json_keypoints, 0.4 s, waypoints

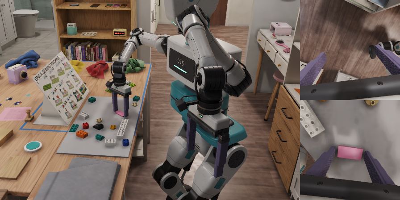R 297 -345 25, 0 0 -100, 34 -94 0, 76. L 355 471 287, 0 0 -100, 0 -100 0, 128. Base. Camera 838 1064 861, -41 -79 -45, -89 45 1
{"right": {"points": [296.7, -345.0, 144.5, 280.5, -300.4, 24.3, 312.9, -390.5, 24.7]}, "left": {"points": [354.5, 470.8, 406.7, 354.4, 396.9, 286.6, 354.6, 544.9, 286.8]}, "base": [0.0, 0.0, 0.000]}

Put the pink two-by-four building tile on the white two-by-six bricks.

{"right": {"points": [296.4, -345.1, 142.5, 287.2, -319.4, 22.4, 306.1, -371.8, 22.6]}}
